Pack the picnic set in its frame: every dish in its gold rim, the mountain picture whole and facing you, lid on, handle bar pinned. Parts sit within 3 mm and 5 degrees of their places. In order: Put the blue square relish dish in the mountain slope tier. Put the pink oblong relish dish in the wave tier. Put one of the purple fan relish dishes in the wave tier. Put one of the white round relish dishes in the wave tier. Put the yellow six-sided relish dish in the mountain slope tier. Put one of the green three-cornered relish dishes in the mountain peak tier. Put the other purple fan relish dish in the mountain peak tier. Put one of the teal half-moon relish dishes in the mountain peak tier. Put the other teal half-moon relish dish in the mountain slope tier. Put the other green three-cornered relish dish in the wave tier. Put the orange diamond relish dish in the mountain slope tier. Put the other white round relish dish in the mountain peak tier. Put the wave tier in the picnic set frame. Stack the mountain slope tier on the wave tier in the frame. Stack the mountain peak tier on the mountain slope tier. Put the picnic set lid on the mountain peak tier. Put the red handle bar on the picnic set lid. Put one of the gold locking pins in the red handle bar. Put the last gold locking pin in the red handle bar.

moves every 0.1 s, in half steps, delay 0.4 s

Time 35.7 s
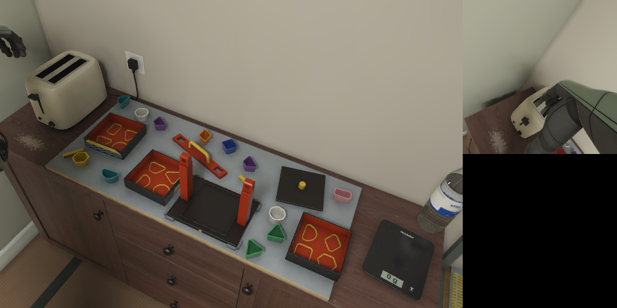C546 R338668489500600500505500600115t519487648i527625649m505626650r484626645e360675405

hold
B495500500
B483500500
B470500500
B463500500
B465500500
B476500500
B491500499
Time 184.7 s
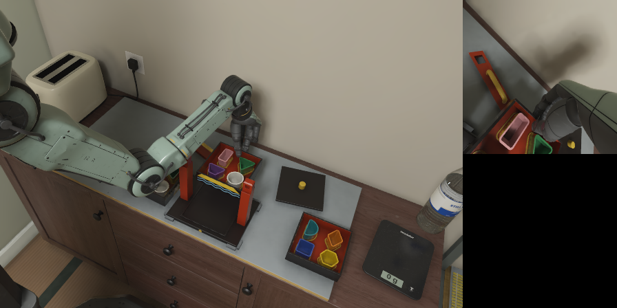C546 R523720463502592462540534585001t521546648i530566650m509566650r486551567e455681399

hold
R500498500
R499500497
R493504484
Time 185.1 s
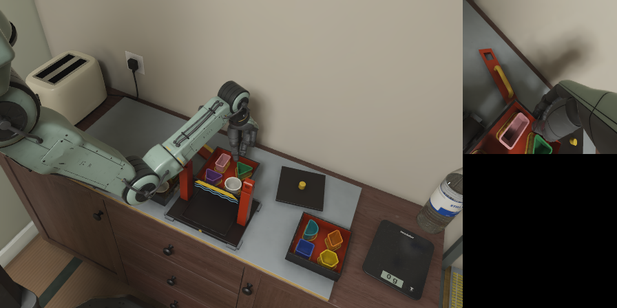C546 R521720459502593463538534586001t521546648i530566650m509566650r486551567e453683397

R485508469
R480514454499502502500
R476518445
R472520443499502502500t501526489
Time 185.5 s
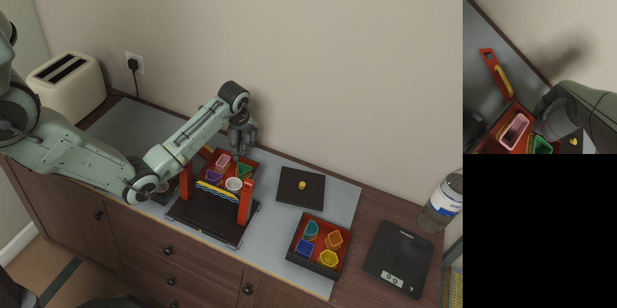C546 R521721458502593462538534586001t521546648i531566650m509566650r486551567e452684396

R473520446499502502500
R479520456
R485520469
R494512483
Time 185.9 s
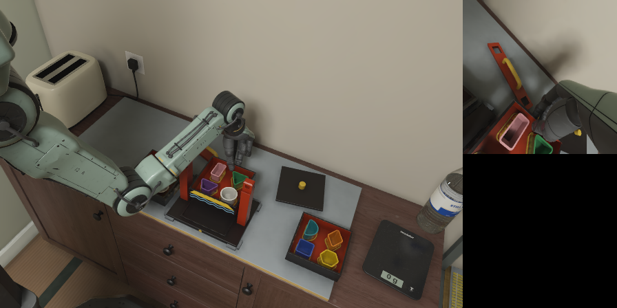C546 R516725448501593463539534586001t521546648i531566650m509566650r486551567e446689387

hold
hold
R499498502
hold
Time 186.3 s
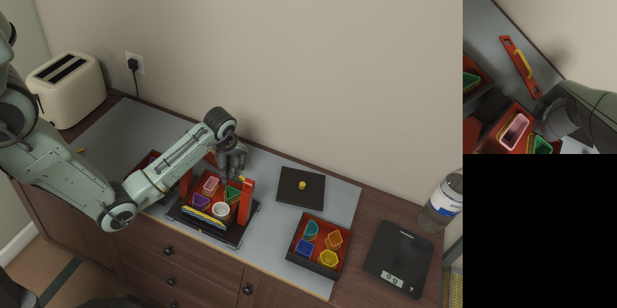C546 R512729439501593463540534585001t521546648i531566650m509566650r486551567e440692382

hold
R499502502500500500500
R499506502
R498506499500500500500
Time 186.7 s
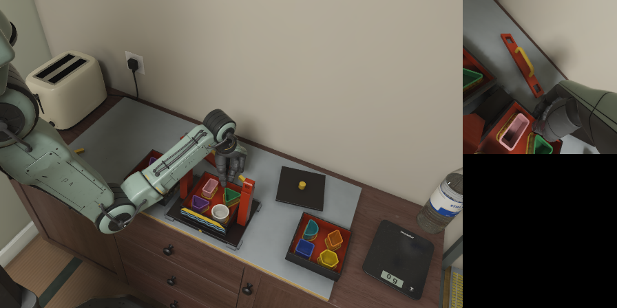C546 R512730439501593463540534585001t521546648i530566650m509566650r486551567e440692382

R498506499
R498506499
R499506502
R499504502
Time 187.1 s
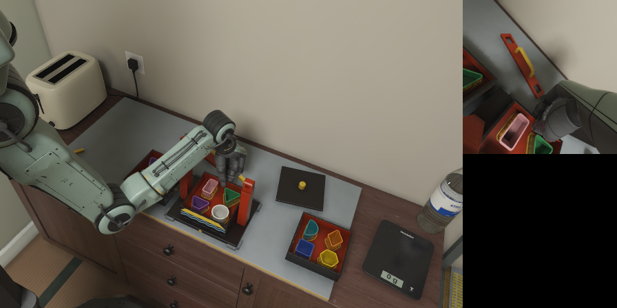C546 R512731440501593464540533586001t521546648i531566650m509566650r486551567e440692381

R500500500
hold
hold
R500502500500500500500t500514495i499494498m498493497
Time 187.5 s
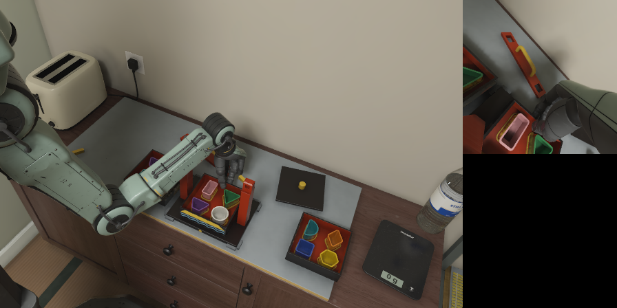C546 R512732440501593464540533586001t521546648i530566650m509566650r486551567e439692381

Rt500501500i500499500m500499500
Rt500499500i500501500m500501500
Ri500501500m501502500
Ri500501500
Rt500500499i500501500m500502500
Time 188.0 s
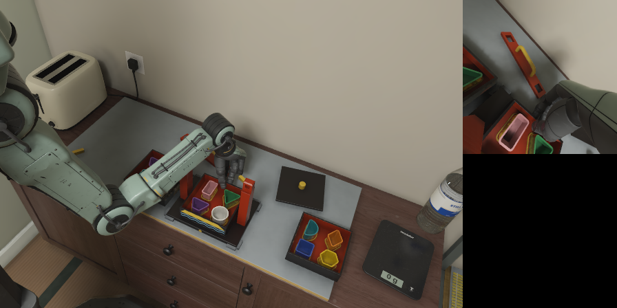C546 R512732440502593465540532586001t520545648i531566650m509565650r486551567e439692381

Rt500496500i500505500m500505500r500500501
Rt500493500i500507499m499506500r500498506
Rt499495500r500499506
Rt499498500i500502500r500499506
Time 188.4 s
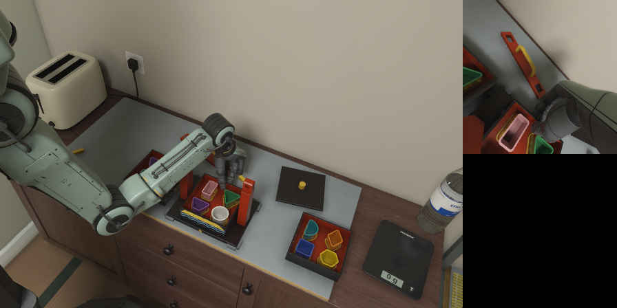C546 R512733440501593464540532586005t520543649i531568651m510567650r486551567e439692381

R500486500t499501500r500499506
R498466499r500499506
R506454497500506500500r500499504
R517456491499518502500
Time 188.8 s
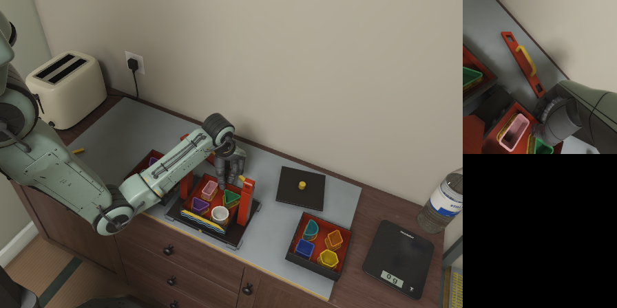C546 R512733440501593464540533586017t520538648i531575650m509573650r486550573e439692381

R527466485499530502500
R531480481501536503500
R532490479501536503500
R533494477500536500500
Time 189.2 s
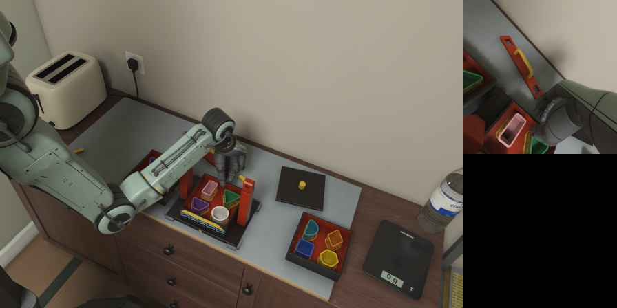C546 R512725439500593464543533584016t519539648i531574650m509573650r486548579e442691382

R532496479500538500500
R532496479502538501500
R532498479502538501500
R532498476501536503500
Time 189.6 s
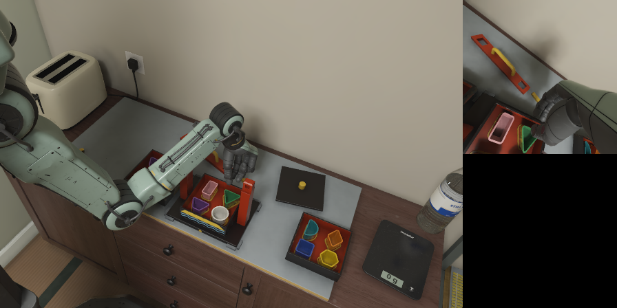C546 R519721435489593466563533570016t519539648i531574650m509573650r486548579e446690384

R532498476499536502500
R532498476500538500500
R530498475503538499500
R528500474502536501500
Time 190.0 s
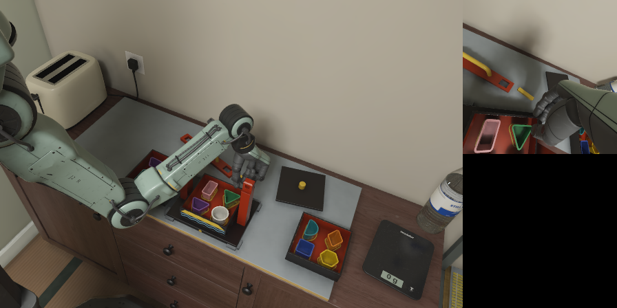C546 R526721430478594472580533549016t519539648i531574650m509573650r486548579e450688384

R528498474500536500500
R531498474500538500500
R529500473502538501500
R527500472503536499500
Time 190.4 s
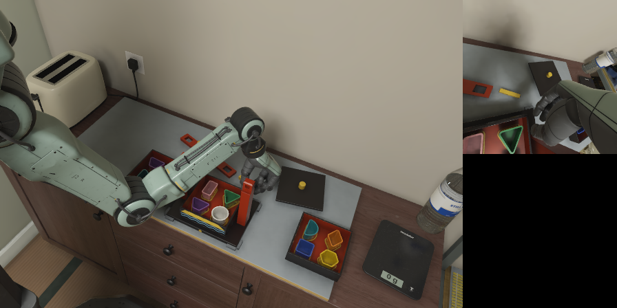C546 R531720426471594479590534528016t519539648i531574650m509573650r486548579e453687384

R527498472501536498500
R527500472500538500500
R526500471502538501500
R526500471503536499500
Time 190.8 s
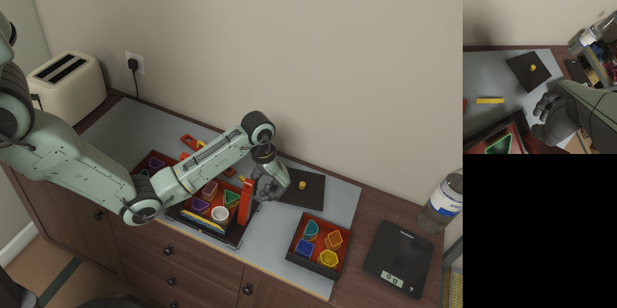C546 R538720420465593491594535498016t519539648i531574650m509573650r486548579e458685383

R527500469501536498500
R525500468501538498500
R524498470501538498500
R522498469500536500500
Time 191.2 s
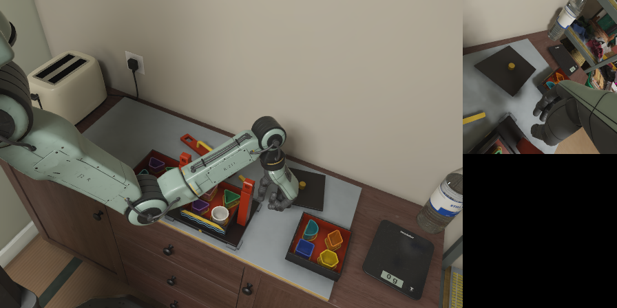C546 R544720414464593503589535472016t519539648i531574650m509573650r486548579e463683382

R522500469502536501500
R523500467503538499500
R523500467501538498500
R521500466501536498500
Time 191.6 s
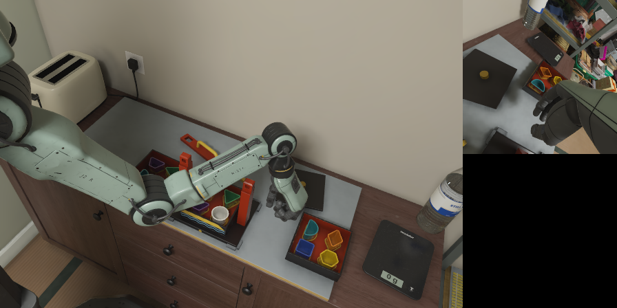C546 R550720407468594514578535448016t519539648i531574650m509573650r486548579e467681381

R520500468501536498500
R522500469501538498500
R521500466501538498500
R520500468500536500500
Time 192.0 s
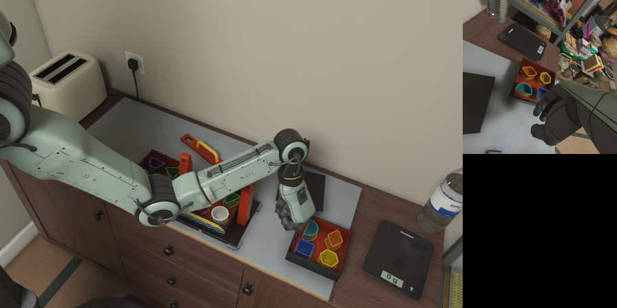C546 R555720401473593524561536429016t519539648i531574650m509573650r486548579e471679379

R520500468500536500500
R520500468499536497500
R519502467499538497500
R520500468501538498500
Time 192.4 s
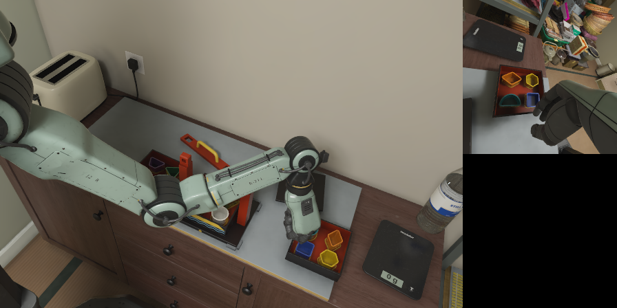C546 R560720394482593532538536415016t519539648i531574650m509573650r486548579e475676377

R519500470501536498500
R519502470501536498500
R518502469498538499500
R518502469498538499500
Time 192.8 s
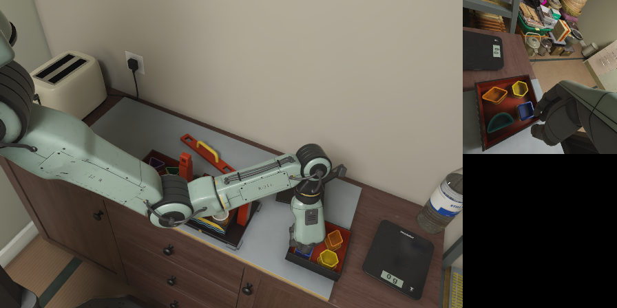C546 R565721387493593536513536408016t519539648i531574650m509573650r486548579e480673375

R519506470499538497500
R518512469501536498500
R515518474501530498500
R510530483500520500500
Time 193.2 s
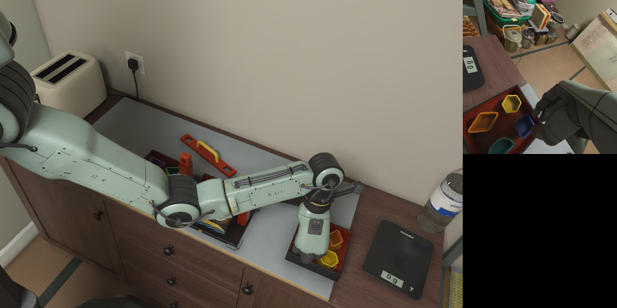C546 R570721380504593536487536408016t519539648i531574650m509573650r486548579e484669373

R505528491500510500500
R501514498498504499500
hold
hold
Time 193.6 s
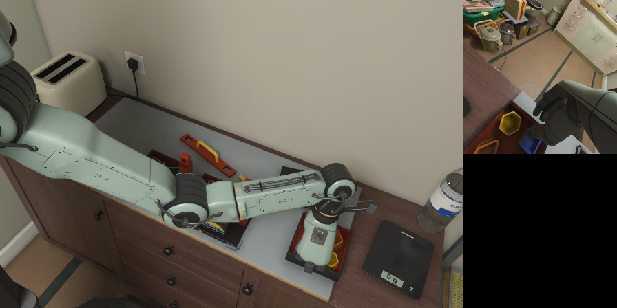C546 R574725374514593534465537414016t519539648i531574650m509573650r486548579e488666371

hold
R501518498
R501536498502500501500
R501538498
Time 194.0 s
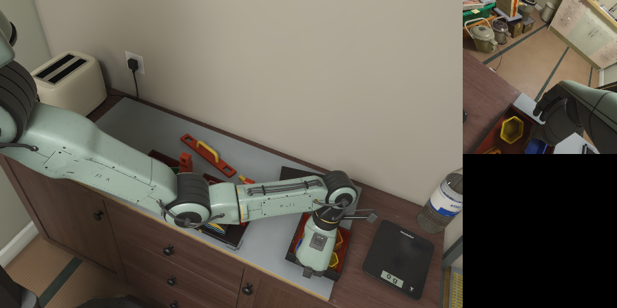C546 R575728373515593533462537415016t519539648i531574650m509573650r486548579e488666371

R500530500
R500518500
hold
R500500500
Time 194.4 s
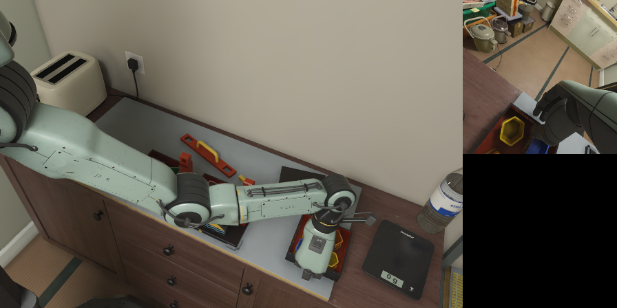C546 R575733373515593534462537415016t519539648i531574650m509573650r486548579e489665371

hold
Rt500501500i500498500m500498500
Rt500504500i500494500m500495500
Rt500504500
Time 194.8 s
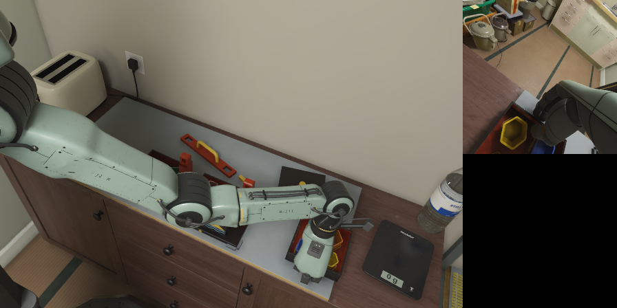C546 R575736373515593534462537415016t519539648i531574650m509573650r486548579e489665371

Rt500504500i500494500m500495500
Rt500504500i500494500m500495500
Rt500504500i500498500m500495500
Rt500504499i499497499m499498499
Rt502515494i498493496m499494496r500500498
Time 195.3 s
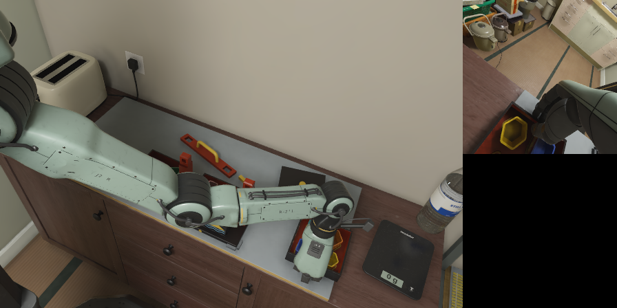C546 R575736373515593534462537415007t519542648i531569650m509569650r486548579e489665371

Rt503525490i497488495m499490494r500500496
Rt503527489i497487495m499488494
R500496500i498487495r500500496
R498484499r500500497
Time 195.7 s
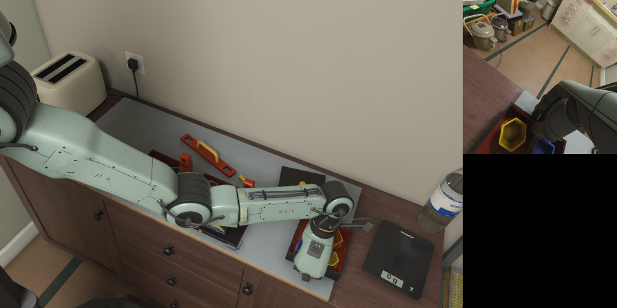C546 R575736373515593534462537415004t519543649i531566650m508566650r486548579e489665371

R500470500r500500497
R500456504501496498500r500501497
R496446511501492498500
R493454524502482501500r500501497
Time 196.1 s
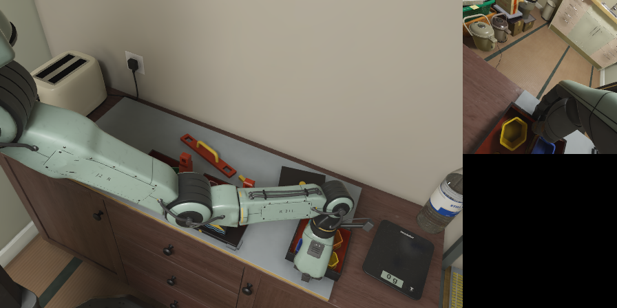C546 R575736373515593533462536415001t519545648i531565650m508566649r486548574e489665371

R492466535502474501500
R490474542503468499500r500501498
R490478547503464499500
R489480549503464499500r500502498
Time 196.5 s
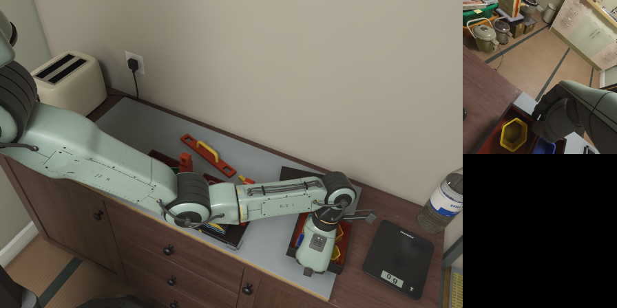C546 R574726375514593534466536413001t519545648i531564650m508566649r486549571e488666372

R488482550503464499500
R488484550503462499500
R488486550502462501500
R488486550502464501500
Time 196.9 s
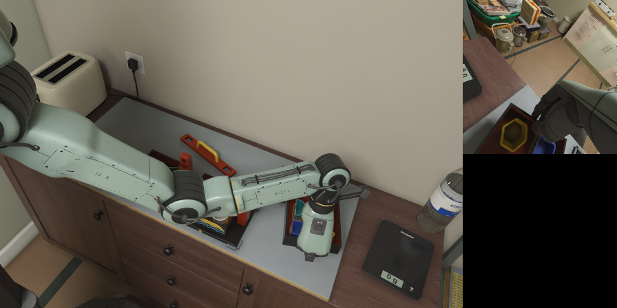C546 R572721384504593536488536408001t519545648i531564650m508566650r486550569e484668376

R488486550503464499500
R487488548503462499500
R487488548503462499500
R487488548503464499500
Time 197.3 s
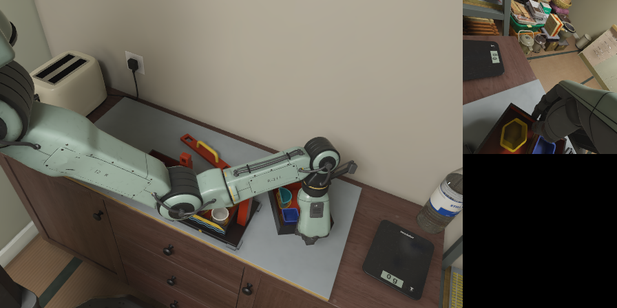C546 R569718396494593536515536408001t519545648i531564650m508566650r486552567e482670380

R487490548502464501500
R486492545502462501500
R486492545502462501500
R484494544502464501500
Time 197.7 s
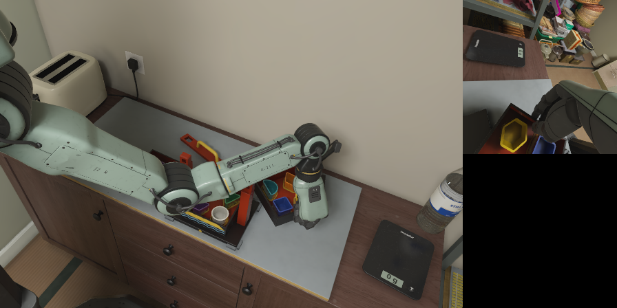C546 R566716406484593533541536416001t519545648i531564650m508566649r486552567e479671384

R482494545503464502500
R483494543503464502500
R483494543502462501500
R483494543502462501500
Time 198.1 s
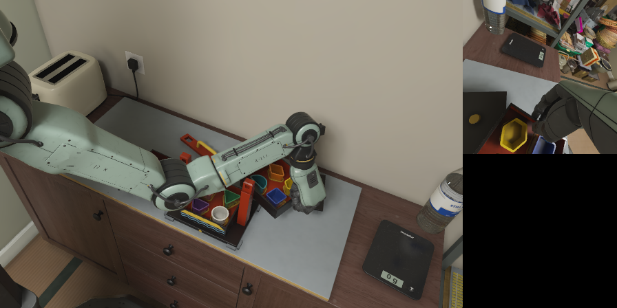C546 R562715416475593526563536431001t519545648i531564650m508566650r486552567e477672388

R482494540502464501500
R480494539502464501500
R480496539502464501500
R480496539502462501500
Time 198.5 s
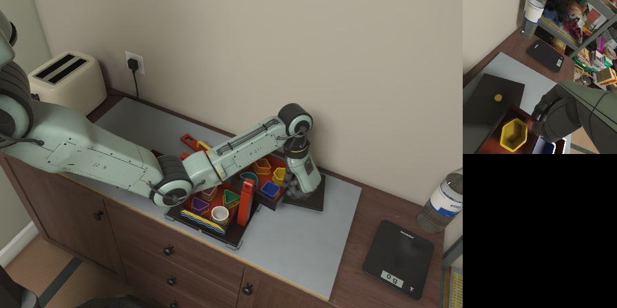C546 R558714426469593518580536452001t519545648i531564650m508566650r486552567e475673390

R478498538502462501500
R477498537502464501500
R477498537501464503500
R478496536501464503500
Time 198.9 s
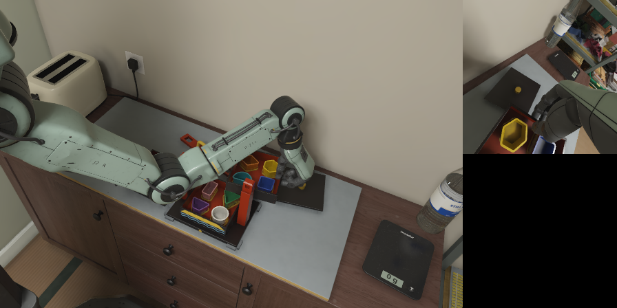C546 R554713434465593509590536476001t519545648i531564650m508566649r486552567e472673393

R478496536502462501500
R475498536502462501500
R475498536499464502500
R475496536499464502500t504527489
